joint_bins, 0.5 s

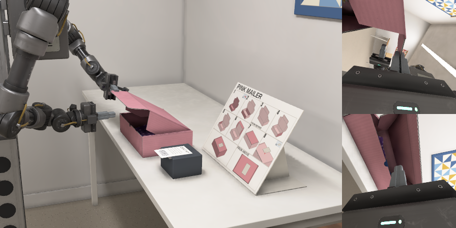R joints -27 3 -57 100 46 19 -99, 302 -12 915, 99 15 -3, 3 0 100, 0. L joints 38 54 -94 103 5 40 -43, 353 129 973, 3 -100 0, 16 1 99, 2. Torso joints 870. Base. Camera -32 -1623 1412, 33 90 -29, 94 -34 1

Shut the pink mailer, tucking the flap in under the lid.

128 128 128 128 128 128 128 0 128 124 120 119 136 132 68 7 128 128 128 128
